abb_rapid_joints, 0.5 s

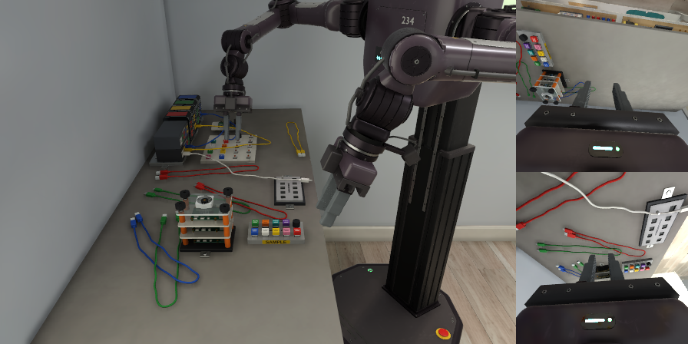R joints 88 78 -99 111 -57 4 69, 473 -289 162, 24 32 -91, -81 59 -1, 23. L joints 93 66 -88 100 -73 -1 97, 555 293 249, 34 -17 -93, 47 88 1, 40. Torso joints 780. Base. Camera 922 760 640, -40 -79 -47, -88 47 -3
T_ROB_R: MoveAbsJ [88.4,77.9,-99.5,111.0,-57.1,4.1,68.7], vmax, fine, tool0;
T_ROB_R: g_MoveTo 22.7;
T_ROB_L: MoveAbsJ [93.0,65.6,-87.6,100.5,-72.6,-1.0,96.8], vmax, fine, tool0;
T_ROB_L: g_MoveTo 40.2;
Set_torso [780.1];
Set_base [0.0,0.0,0.0];

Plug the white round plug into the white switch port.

T_ROB_R: MoveAbsJ [92.5,74.2,-103.8,114.7,-65.2,15.4,35.2], vmax, fine, tool0;
T_ROB_L: MoveAbsJ [93.1,65.5,-87.6,100.4,-72.8,-0.9,96.8], vmax, fine, tool0;
Set_torso [778.8];
Set_base [0.1,0.0,0.0];
